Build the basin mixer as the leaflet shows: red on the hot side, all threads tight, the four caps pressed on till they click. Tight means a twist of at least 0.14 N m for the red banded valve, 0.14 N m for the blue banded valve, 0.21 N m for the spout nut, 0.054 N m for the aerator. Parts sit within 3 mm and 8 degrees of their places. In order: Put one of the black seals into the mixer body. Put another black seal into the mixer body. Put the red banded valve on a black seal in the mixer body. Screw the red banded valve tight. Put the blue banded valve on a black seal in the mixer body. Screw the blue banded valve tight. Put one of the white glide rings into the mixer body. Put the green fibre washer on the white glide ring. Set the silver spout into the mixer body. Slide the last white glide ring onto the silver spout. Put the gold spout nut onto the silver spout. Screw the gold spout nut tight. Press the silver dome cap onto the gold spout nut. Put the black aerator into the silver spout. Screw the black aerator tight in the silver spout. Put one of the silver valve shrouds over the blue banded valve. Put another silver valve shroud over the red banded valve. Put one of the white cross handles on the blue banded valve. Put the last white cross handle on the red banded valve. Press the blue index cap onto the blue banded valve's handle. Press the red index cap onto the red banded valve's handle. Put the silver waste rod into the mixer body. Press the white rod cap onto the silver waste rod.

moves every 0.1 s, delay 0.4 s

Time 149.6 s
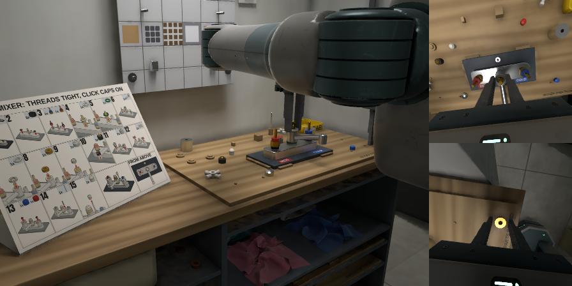C518 R643600552500600500557500418045e717516514 L563579530500600500583500555031e506511466

hold
L500499498500500500518
hold
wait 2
R500499499501500500460
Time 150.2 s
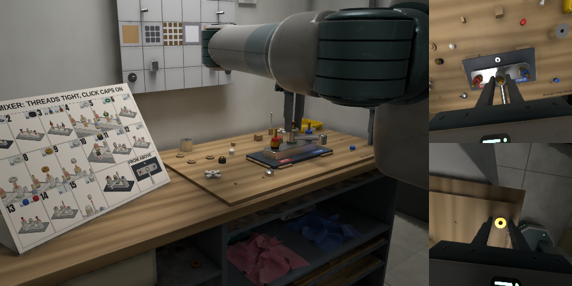C518 R643600552500600500557500418045e717516514 L563579530500600500583500555031e506511466

R500499499500500500460 L499499499
R500499499500500500460
R499499499500500500490
R499499499500500500490
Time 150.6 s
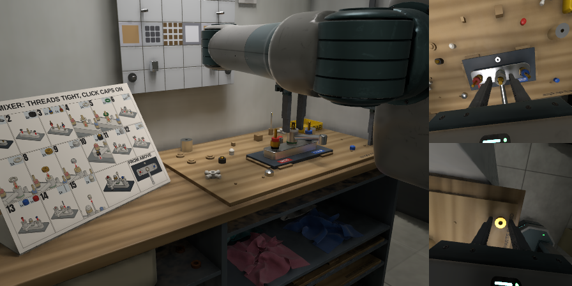C518 R643600552500600500557500418045e717516514 L563579530500600500583500555049e506511466

R499499499500500500490
hold
hold
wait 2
R499491498 L499492497
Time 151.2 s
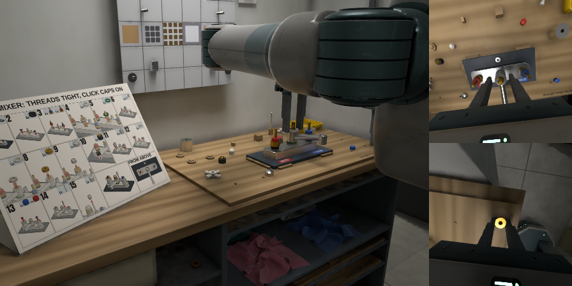C518 R643600552500600500557500418029e717516514 L563579530500600500583500555049e506511466

R496482497501499500500 L498485495
R485470494501493500500 L494475484500501500500
R471463491500484500500 L490471473500502500500
R456463487500470500500 L487476466500509500500
R446467484500457499500 L485486463500516500492
R439472482500450499500e455492531 L484497460499522499500
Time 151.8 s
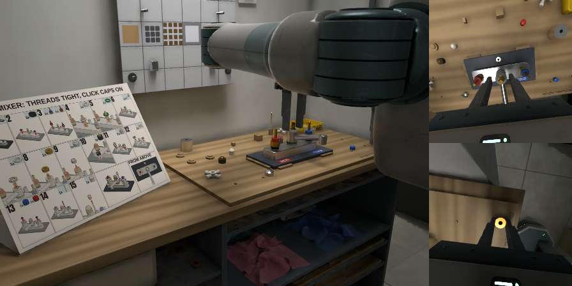C518 R642596552500600500559500419029e717515514 L562576529500600500583500555049e505509466

R436476482500448500500e449492531 L484504456499525499500
R433477481500448500500e444492531 L482510450499526500500
R432478480500448500500e441493529 L480515445499526500500
R431478479500449500500e437490527 L479518442499526500500
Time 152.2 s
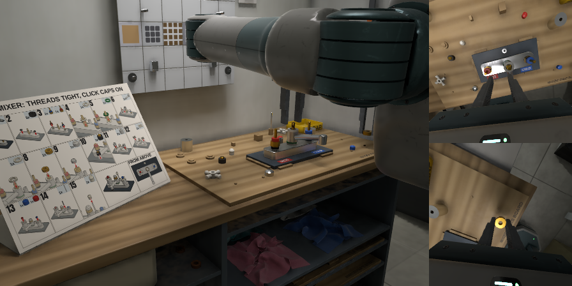C518 R629586548500600500582500442029e710514519 L559570520500600501589500546041e497506462

R432478479500449500500 L478520440499526500500
R432478480500449500500 L478520441499525500500
R432478480500449500500 L480519444499524500500
R432479480500449500500 L484515455499519500500
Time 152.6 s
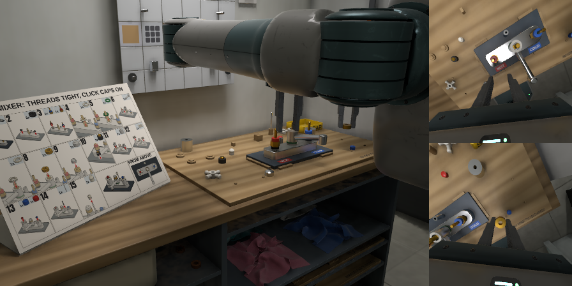C518 R607579543500600500600500497029e694511528 L553573504500600500598500519041e486508455

R433479480500449501500 L488511468499514500500
R440483482500453501500 L493506481
R449489484501459501500 L497503490
R464498489501472501500
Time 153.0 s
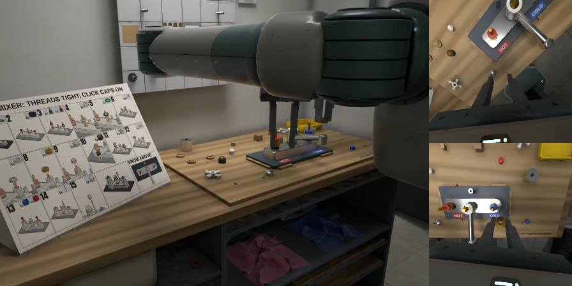C518 R586573537500600500586500551029e673508535 L546580487500600500600500491041e474513445

R477504492
R489506495500493500500
hold
hold
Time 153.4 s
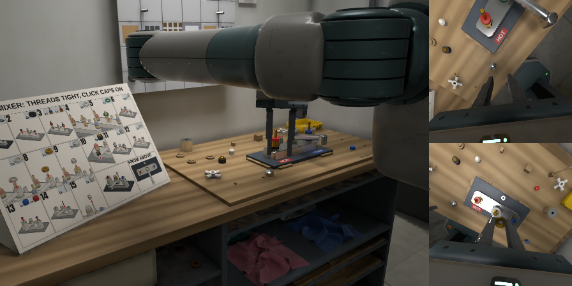C518 R567568531500600500550500586029e653506538 L544582481500600500598500483041e469515441

R499499499
Re499498500
hold
hold
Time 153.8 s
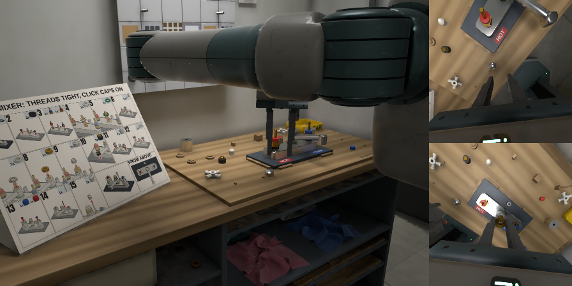C518 R563570530500600500542500591029e647507538 L544582480500600499598500482041e469515441

hold
hold
hold
R500501499
R500504499
